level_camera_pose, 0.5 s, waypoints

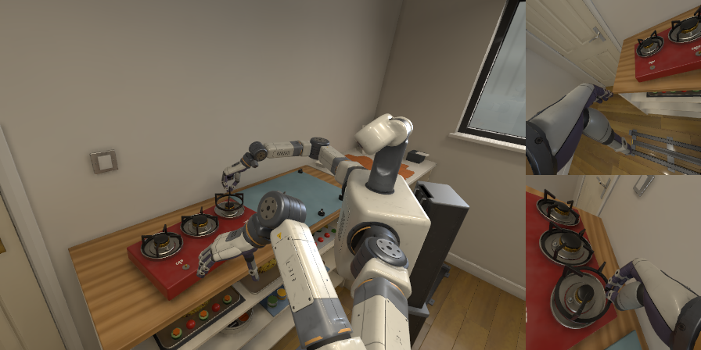R -119 581 1067, -11 99 -5, -99 -11 -10, 0, tips 16 40 123, 24 54 125, 6 54 125, -10 43 56, -22 42 51. L -46 463 450, 0 100 0, 98 0 -22, 96, tips 15 12 123, 21 -106 124, 4 -106 125, -13 -107 122, -28 -104 102. Base. Camera 754, 3 42 91, 100 -6 0
R470645517489599495401489490000t500500500i500500500m500500500r500500500l500500500 L489616363500600500598500478096t500500500i500500500m500500500r500500500l500500500 B500500500

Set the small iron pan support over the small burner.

R470650517489599495401489490000t509551458i493470481m498472479l501499501
